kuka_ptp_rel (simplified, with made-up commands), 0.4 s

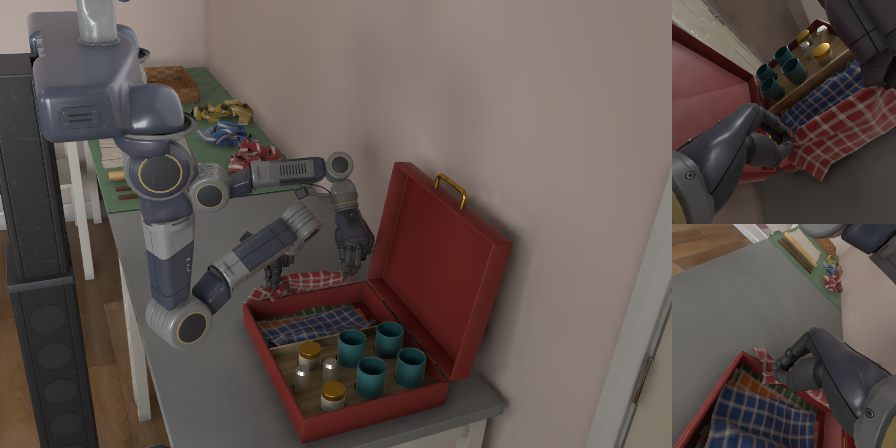R joints 5 7 -25 99 37 -90 -64, 350 -4 115, 0 0 -100, 0 100 0, 0, tips 15 37 125, 25 46 124, 8 50 127, -10 43 56, -22 42 51. L joints -10 39 -4 55 38 -85 -76, 529 -4 115, 0 0 -100, 0 100 0, 0, tips 18 -46 122, 23 -59 126, 6 -52 123, -10 -43 56, -22 -42 51. Torso joints 684. Base. Camera -70 -1224 952, 37 80 -47, 92 -39 5

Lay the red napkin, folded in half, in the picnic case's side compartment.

R: PTP_REL {A1 3.68, A2 -2.42, A3 2.85, A4 -0.05, A5 0.26, A6 -2.04, A7 -6.66}
L: PTP_REL {A1 -3.38, A2 1.36, A3 -0.52, A4 -4.32, A5 0.06, A6 4.51, A7 1.21}
